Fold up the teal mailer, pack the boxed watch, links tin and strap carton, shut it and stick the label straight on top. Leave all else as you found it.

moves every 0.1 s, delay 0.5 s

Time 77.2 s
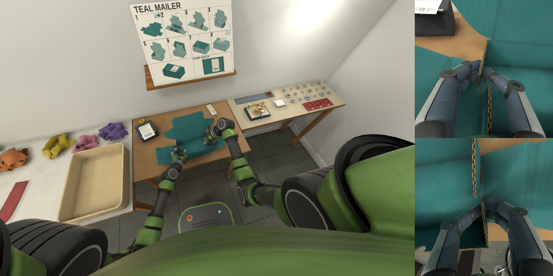C559 R506704364495599515594500534000t500493645i512508646m488508645e547654278 L453702355470545584594500533000t500503644i512489648m488488648e442655219

R501494498t500497500i500503500m500503500
R503476496t500496500i500504500m500504500
R509457495501501501500t500487500i500512500m500512500
R521449502502503504500t500480500i500519500m500520500
R534452512503505506500t500482500i500517500m500516500
R546463523503506508500
R553472529504506509500m500504500
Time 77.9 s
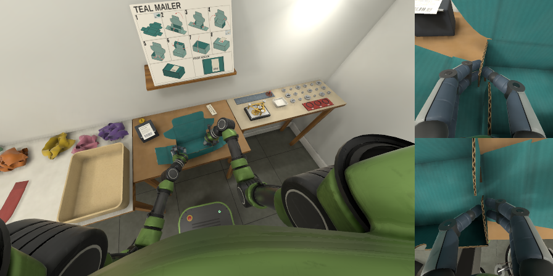C559 R506701363495599515594500534005t500489645i512511646m488511646e547654278 L453702355470545584594500534000t500503644i512489648m488488648e442655219

R558484532505507510500i500502500
R560494533505507510500
R559507532505507511500
R556518530505507510500
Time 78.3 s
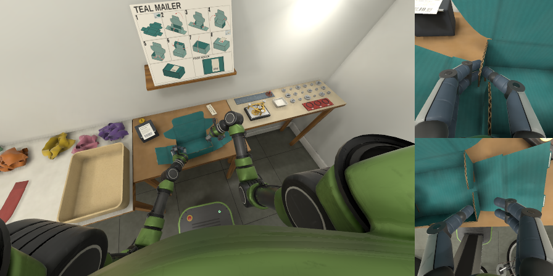C559 R516685366489598518595505529042t500469645i512529646m488529646e550654279 L453702355470545584594500534000t500503644i512489648m488488648e442655220

R544532524505506509500
R531539518504505507500
R517532510
hold
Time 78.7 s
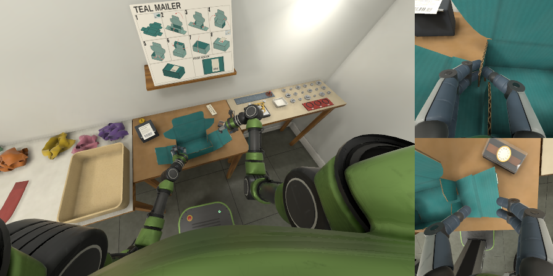C559 R536681377479595525596516523045t500468645i512530646m488530646e556652284 L453702355470545584594500533000t500503644i512489648m488488648e442655219

hold
hold
hold
hold
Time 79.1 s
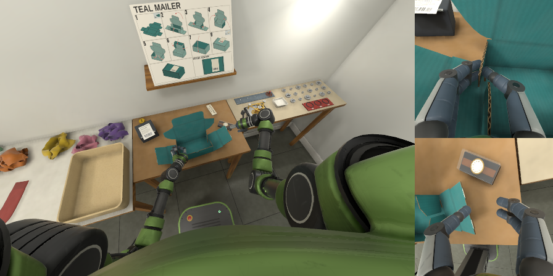C559 R547691384472591530595524518045t500468645i512530646m488530646e559651287 L453702355470545584594500533000t500503644i512489648m488488648e442655219

hold
R498500500
hold
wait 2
R497501498500501500500
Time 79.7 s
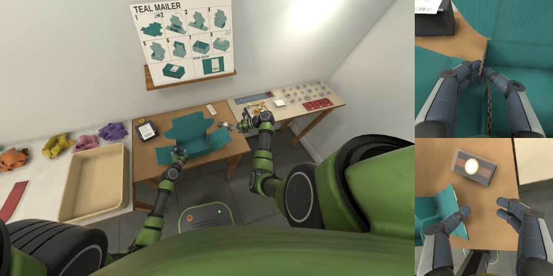C559 R549694384471591531595524517045t500468645i512530646m488530646e560651287 L453702355470545584594500533000t500503644i512489648m488488648e442655219

R494503497
R491505495
R490505496
R491501496500499501500
R492496497500499503500
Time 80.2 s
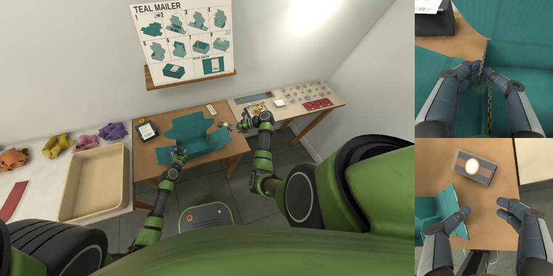C559 R548694384472591531596524517045t500468645i512530646m488530646e560651287 L453702355470545584594500533000t500503644i512489648m488488648e442655219

R490491496499497507500t500497501
R487486496499496510500t500496501
R485483495499495513500t500495501
R483481495499495514500t500494501
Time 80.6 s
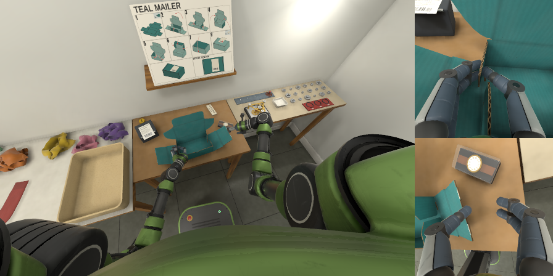C559 R546695383472591531596524517043t500471645i512530646m488530646e559652285 L453702355470545584594500533000t500503644i512489648m488488648e442655219

R477480493498494516500
R470480491498493519500t500495501
R464481489498492520500t500496501
R461484488498492520500
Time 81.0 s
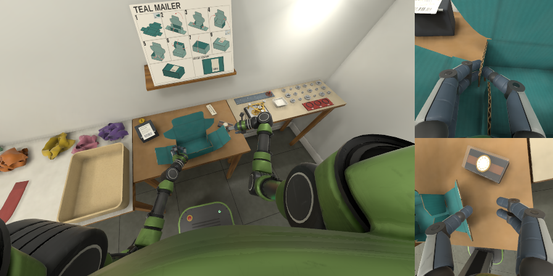C559 R542691382461587529592534520042t500471645i512530646m488530646e559652286 L453702355470545584594499533000t500503644i512489648m488488648e442655219

R459488487499493517500
R458494486499495513500t500499500
R458501486502497504500t500500501
R459505486505498496500t500501500
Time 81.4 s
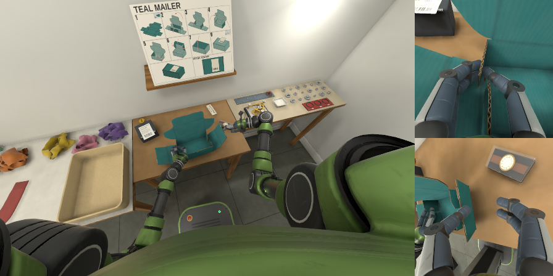C559 R534685379445580525583550525047t500466646i512530646m488530646e560651286 L453702355470545584594499533000t500503644i512489648m488488648e442655219

R462508487508500489500
R466509489510501485500t500501499
R470513492511502483500t500501499
R473516494511503483500
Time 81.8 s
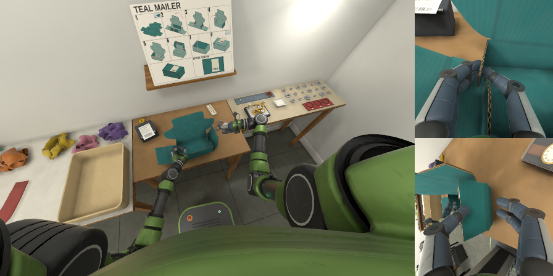C559 R520681375430568519571564529048t500465646i512530646m488530646e558652285 L453702355470545584594499533000t500503644i512489648m488488648e442655219

R477520497512503484500
R481523500512503484500
R485525504514503485500
R489526507515504485500
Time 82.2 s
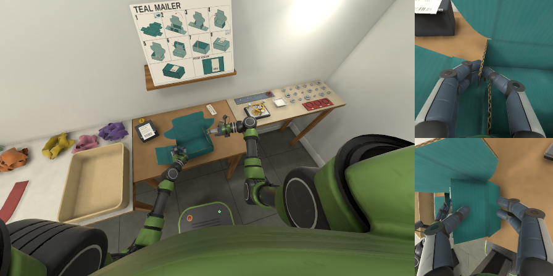C559 R507684371441576527579550536046t500467645i512531646m488530646e553654276 L453702355470545584594499533000t500503644i512489648m488488648e442655220

R492524509516504486500
R494522510516504487500
R495519511515505488500t500501501
R497517510514506488500
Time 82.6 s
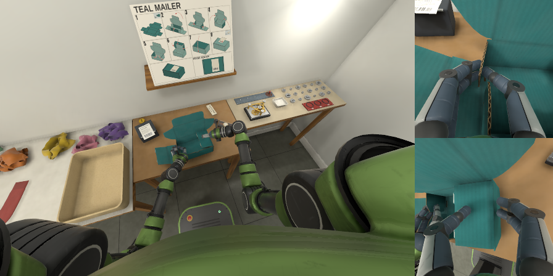C559 R501691370455581538587531538046t500468645i512531646m488530646e551655271 L453702355470545584594499533000t500503644i512489648m488488648e442655220

R498511507
R499505504505503496500t500502500
hold
hold
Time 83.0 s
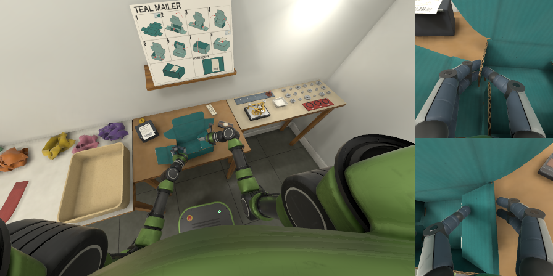C559 R499698374470578554592510538046t500467645i512531646m488530646e551656267 L453702355470545584594499533000t500504644i512489648m488488648e442655220

hold
hold
hold
R497503504503498495500i500495500m500496501
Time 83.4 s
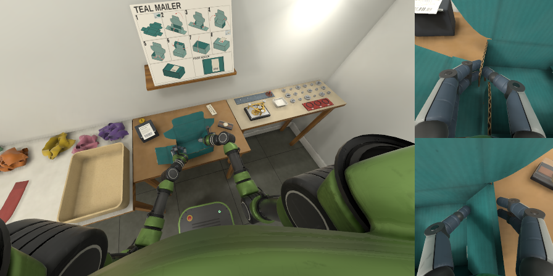C559 R498702376479574564594498533046t500467646i512530646m488530646e551656264 L453702355470545584594499533000t500504644i512489648m488488648e442655220

R495506507505497491500t500501500
R496508508505497490500i500495500m500496500
R499510506503499493500i500495500m500495500
R502509503i500501500m500495500
R503508502i500501500m500495500
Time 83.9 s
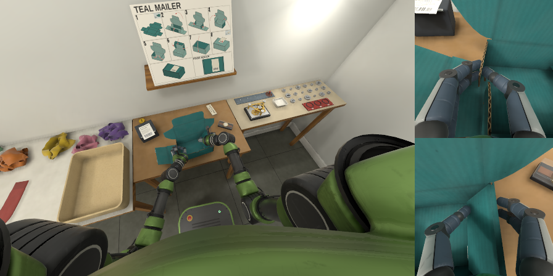C559 R498702376479574564594498533046t500468646i512530646m488530646e551656264 L453702355470545584594499533000t500504644i512489648m488488648e442655220

R504504502500500501500m500495500
R504501502499500504500m500495500
R504499502498500507500m500495500
R504499502496500509500m500495500
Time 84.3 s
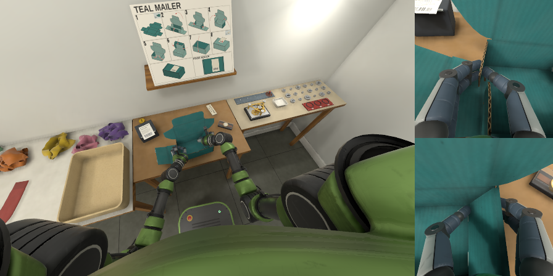C559 R498704378485573567593487535040t500468646i512526647m488525647e550656266 L453702355470545584594499533000t500504644i512489648m488488648e442655220

R504499502496500510500m500495500
R504498502496500510500m500494500
R504499502497500508500t500507498i500496499m500496498
R503499502498500506500t500519494i500487496m500489495
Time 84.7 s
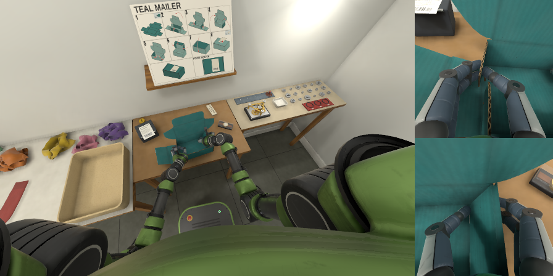C559 R499705379483573567593489535039t500468646i512527647m488519647e550656266 L453702355470545584594499533000t500504644i512489648m488488648e442655220

Rt500529489i500479493m500482491
R501499501t500527489i500480493m500481490
R501500500t500519493i500484495m500477490
Rt500513496i500489497m500475489
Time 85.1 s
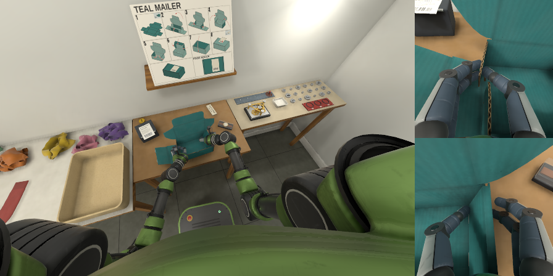C559 R500705379476573564593500536037t500467646i512527647m488516647e550656267 L453702355470545584594499533000t500504644i512489648m488488648e442655220

Ri500489497
R499499499t500514495i500489496m500475488
Rt500516494i500488495m500475487
Rm500474487
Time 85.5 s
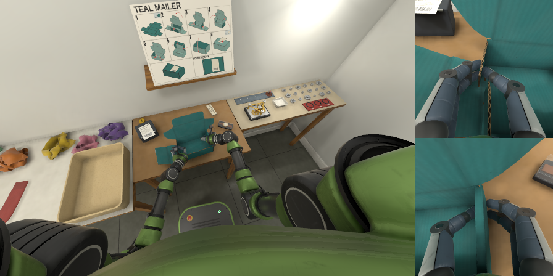C559 R501705380472573563593505535007t500486640i512510641m488510644e551656267 L453702355471545584594499533000t500504644i512489648m488488648e442655219

R499499499502500498500t500512496i500491496m500482492
R499500500506500495500t500507498i500494497m500485493
R499500501510500492500t500505499i500496498m500487494
R500500502513499490500t500503500i500497499m500488495
R500503503511500491500t500500501i500499500m500490496
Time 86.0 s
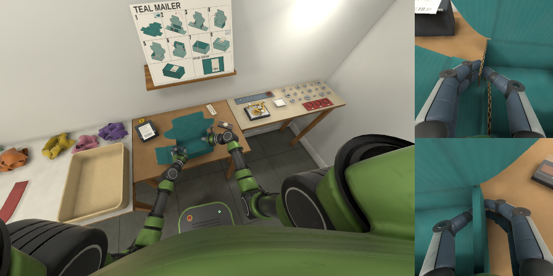C559 R501705380472573563593505535004t500487642i512507643m488507646e551656267 L453702355471545584594499533000t500504644i512489648m488488648e442655219

R500508503t500498501i500501500
R500513502503500498500m500493497
R500516501t500504499i500501501m500492497
R500517501t500508498i500500501m500494498
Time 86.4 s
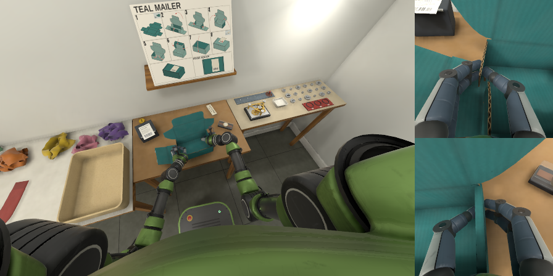C559 R501705380477569569593495536005t500485643i512508643m488506646e551656265 L453702355470545584594499533000t500504644i512489648m488488648e442655220

Rt500507498
R500516501
Rm500494498
hold
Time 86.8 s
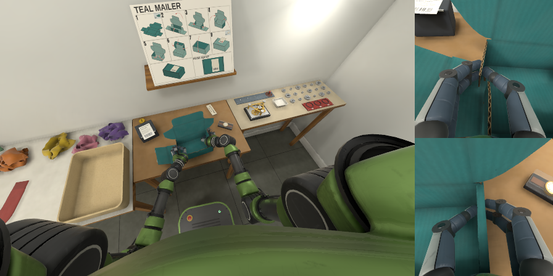C558 R501705381480566573593488536007t500482644i512508643m488504645e551656265 L453702355470545584594500534000t500504644i512489648m488488648e442655220

hold
Rt500503499m500497499
R500515501t500501500m500500499
Rt500498500i500502500m500502500
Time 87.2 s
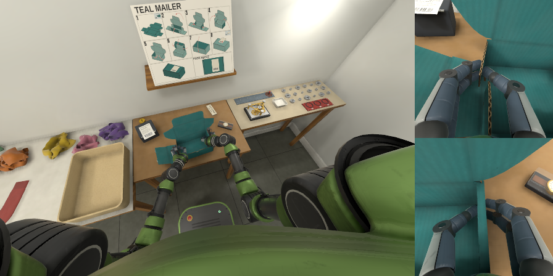C558 R501706381481568571593489536006t500483644i512508644m488504646e551656266 L453702356470545584594499534000t500504645i512490648m488489648e442655221

R500515502t500497500i500503500m500503500
Rt500496500i500505500m500504500
Rt500492500i500510501m500512500
Rt500489501i500512502m500517501
R499514501t500493501i500510502m500515501
Rt500499501i500507502
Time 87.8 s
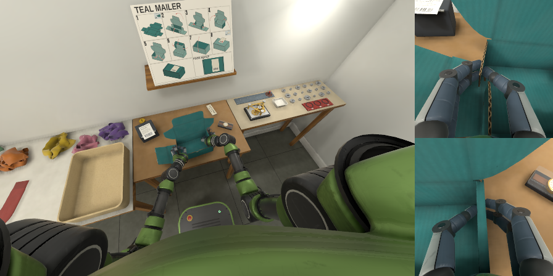C558 R502706381481569570593489536010t500480645i512510644m488506646e551656267 L453702356470545584594499534000t500504645i512490648m488489648e442655221

Rt500503500i500504501
R499514501m500502500
hold
R499506501
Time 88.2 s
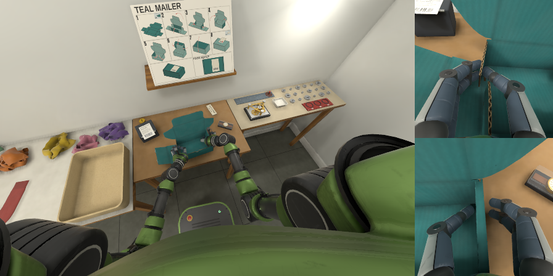C558 R502706381482569570593488536033t500471645i512521646m488521647e551656267 L453702356470545584594500534000t500504645i512489648m488489648e442655221

R499491501
R500477497502500500500
R501467491495501498500
R502464484486502494500
R502467480481503492500
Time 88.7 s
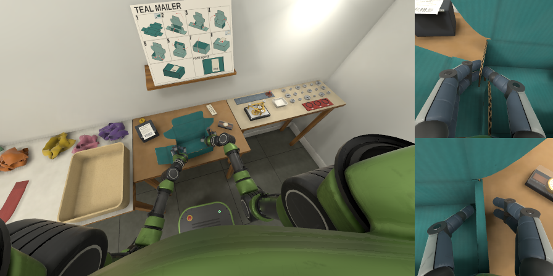C558 R502706381482569570593488536034t500473645i512524647m488525647e550656267 L453702356470545584594500534000t500504645i512489648m488489648e442655221

R501471480479504490500
R498478481479504488500
R495484483480504486500
R493489484480504485500
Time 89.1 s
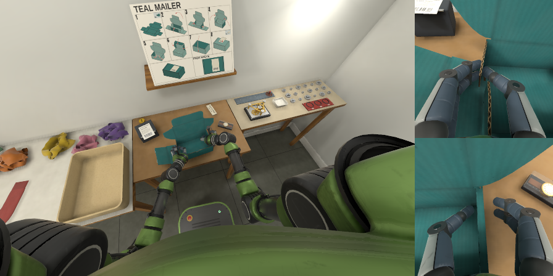C559 R502699379483572568593488536034t500473645i512524647m488525647e551656265 L453702355470545584594500534000t500504645i512489648m488489648e442655219

R492495485480505486500
R493502486479505488500
R494509490482504491500
R497513494
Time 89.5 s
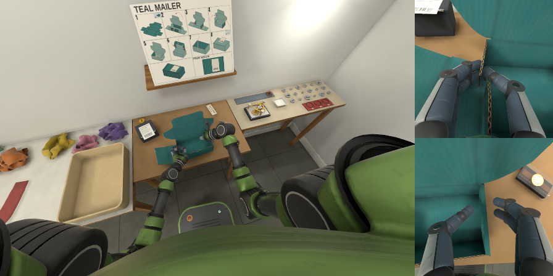C559 R502691372493585552593487535034t500473645i512525647m488525647e549655269 L453702355470545584594500534000t500504645i512489648m488489648e442655220

R499515498495501498500
R500517499
R500518499
R501517499
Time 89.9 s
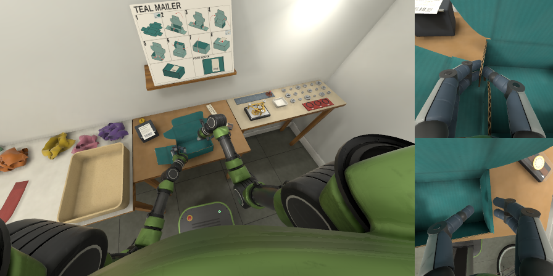C559 R500689366510595530592480535034t500473645i512525647m488525647e544653279 L453702355470545584594500534000t500504645i512489648m488489648e442655219

hold
R502516499m500497503
R502508499m500496504
R502496499
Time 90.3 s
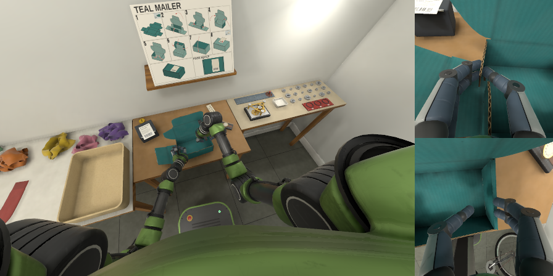C558 R499692366515597521591478534035t500473645i512525647m488527645e541652283 L453702355470545584594499534000t500504645i512489648m488489648e442655220

R504490502501499506500i500498499m500495504
R507491507506499512500i500499500m500496503
R509493512510498517500
R510497514512498519500
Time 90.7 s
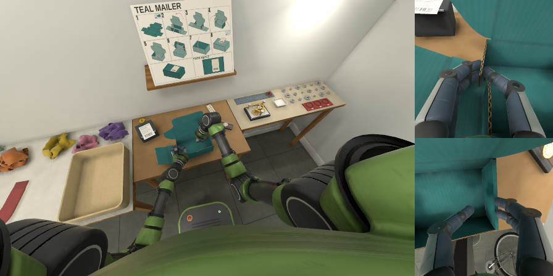C558 R499692366517596522591477534036t500473645i512526647m488528644e541652284 L453702355470545584594499534000t500504645i512489648m488489648e442655221

R509500515514498518500m500498499
R508505515515498517500
R504514514516498515500m500499498
R501525514518499513500
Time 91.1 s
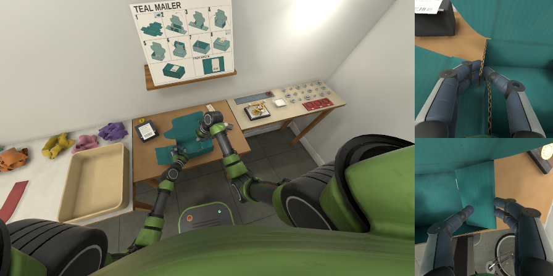C559 R500689366509597524592483535034t500473645i512525646m488525649e544653280 L453702355470545584594500534000t500504645i512489648m488489648e442655219

R497534513520500511500m500500499
R495540513521500509500m500501499
R498540511518501506500t500502501
R499528509m500502500
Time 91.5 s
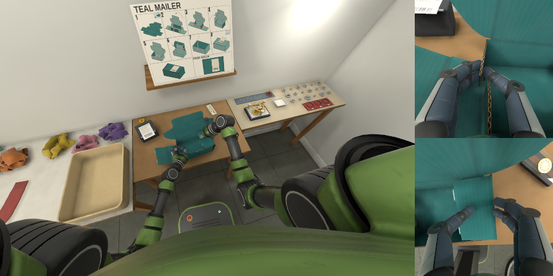C559 R503690372488591539593497536033t500474645i512525647m488523648e548655274 L453702355470545584594499534000t500504645i512489648m488489648e442655219

hold
Rt500502500
hold
hold
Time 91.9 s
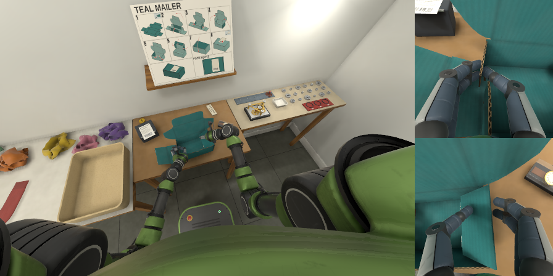C558 R502697376477580556593502536035t500471645i512525647m488523647e551656268 L453702355470545584594499534000t500504645i512490648m488489648e442655221

hold
hold
R501501501t500502499
hold
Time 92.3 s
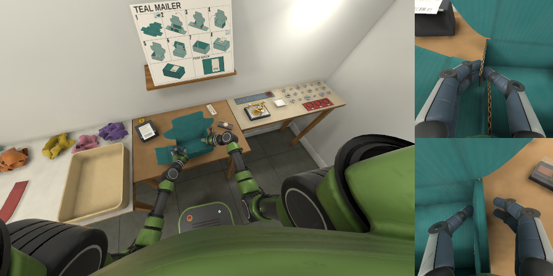C559 R501704378475573564593501536034t500473646i512525647m488525647e551656265 L453702355470545584594499534000t500504645i512490648m488489648e442655219

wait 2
R495502504501499497500t500501500i500495500m500495500
R490503507502498495500t500501500
R490503507502499495500t500499500i500494500m500495500
R494503504t500499500i500494500m500495500
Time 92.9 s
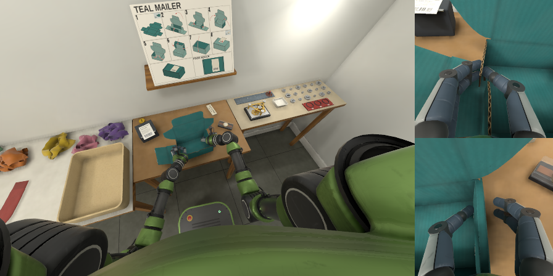C559 R502704378475573564593500536034t500474646i512525647m488525647e551656265 L453702355470545584594499534000t500504645i512490648m488489648e442655220

R498503501500500500500i500494500m500495500
Ri500494500m500495500
R501501501499500503500i500499500m500494500
R502500501498500504500m500494500
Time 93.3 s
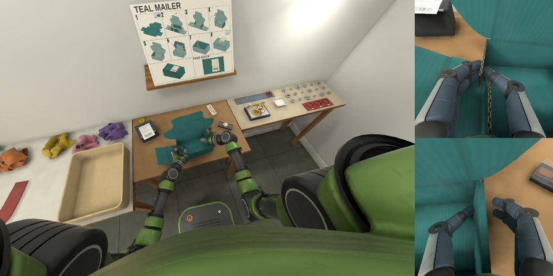C559 R500704379477573564593498537030t500474645i512522647m488522647e550656267 L453702355470545584594499534000t500504645i512489648m488489648e442655220

R502500501t500501500i500497499m500499499
R502500501t500512496i500489496m500492496
Rt500524491i500482492m500485492
Rt500529487i500478490m500479490
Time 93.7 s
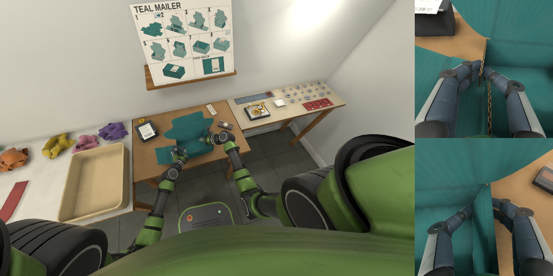C559 R499705380478573565593496537026t500473645i512516647m488516647e550656268 L453702355470545584594499534000t500504645i512489648m488489648e442655220

Rt500519491m500481491
Rt500514494i500479490m500480491
Rm500480491
hold
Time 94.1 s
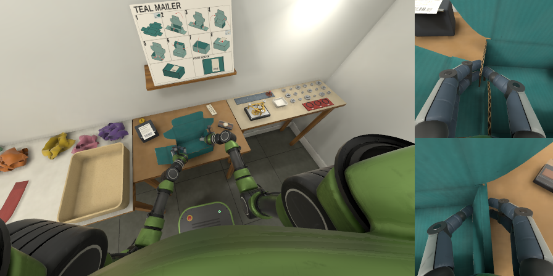C559 R500705380475573563593500537022t500474645i512513646m488513646e550656268 L453702355470545584594499534000t500504645i512489648m488489648e442655219

hold
hold
R498499499504499499500t500511496i500485493m500486493
R499499500508499497500t500507498i500488495m500489495
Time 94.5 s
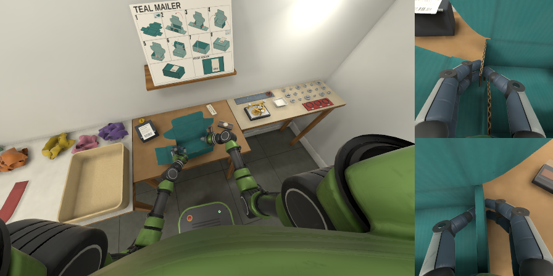C559 R500705381475573564593499537004t500487641i512508645m488508644e550656268 L453702355471545584594499533000t500504645i512489648m488489648e442655219

R500499501511499495500t500505499i500489495m500490495
R500499502511499494500t500503500m500491496
R500504502508499495500t500503500i500490496m500493497
R500509502t500503500i500492496m500495498
R500513501t500505499i500491497m500495499
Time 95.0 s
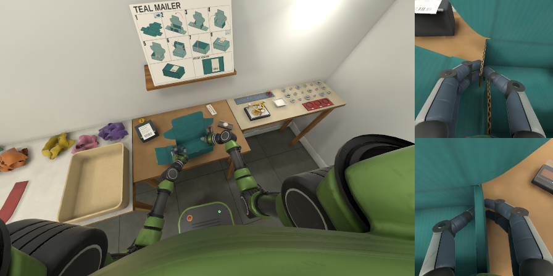C559 R500705381476572565593498537004t500486642i512507645m488507645e550656267 L453702355471545584594499533000t500504645i512489648m488489648e442655219

R500516501
R500516501t500507498i500493498
Ri500494498
Rt500506498
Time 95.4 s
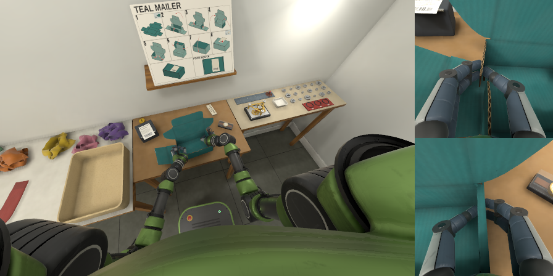C559 R500705381479567572592489537005t500484643i512507645m488505644e551656266 L453702355470545584594499534000t500504645i512489648m488489648e442655220

R501515501503500501500m500496498
hold
hold
hold
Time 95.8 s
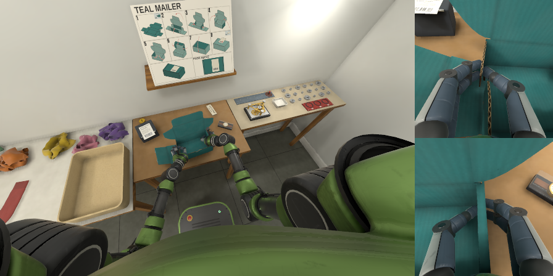C558 R500706382480567572592488537005t500484644i512506645m488505645e550656267 L453702356470545584594499534000t500504645i512489648m488489648e442655221

hold
R500517501
R500519501
R500521501
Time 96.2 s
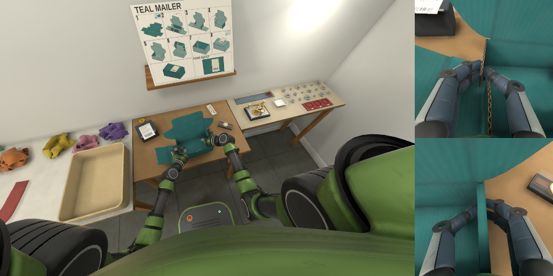C558 R500706382480567571592488537005t500484643i512506645m488505645e550656268 L453702356470545584594499534000t500504645i512489648m488489648e442655221

R500522501
hold
hold
hold
